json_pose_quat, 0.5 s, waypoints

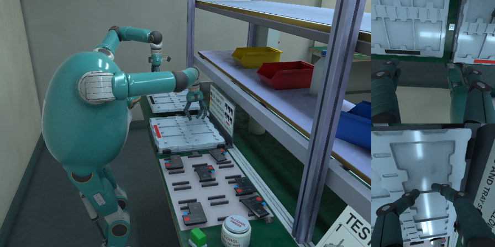R 504 112 58, 11 -8 -99, 99 -1 11, 37, tips 0 -36 145, 12 4 147, -12 31 147. L 323 318 211, 0 1 -100, 0 -100 -1, 126, tips 0 76 146, 12 -74 147, -12 -74 147. Base. Camera 75 -1392 709, 22 89 -40, 97 -23 1
{"right": {"position": [0.504, 0.112, 0.058], "rotation": [0.068, 0.710, 0.701, 0.011], "gripper": 0.037, "thumb": [0.000, -0.036, 0.145], "index": [0.012, 0.004, 0.147], "middle": [-0.012, 0.031, 0.147]}, "left": {"position": [0.323, 0.318, 0.211], "rotation": [0.006, -1.000, 0.001, 0.000], "gripper": 0.126, "thumb": [0.000, 0.076, 0.146], "index": [0.012, -0.074, 0.147], "middle": [-0.012, -0.074, 0.147]}, "base": [0.000, 0.000, 0.000]}

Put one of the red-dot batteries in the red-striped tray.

{"right": {"position": [0.504, 0.112, 0.059], "gripper": 0.027, "thumb": [0.000, -0.030, 0.146], "index": [0.012, 0.015, 0.147], "middle": [-0.012, 0.026, 0.147]}, "left": {"position": [0.323, 0.318, 0.212], "thumb": [0.000, 0.075, 0.146], "middle": [-0.012, -0.073, 0.147]}}
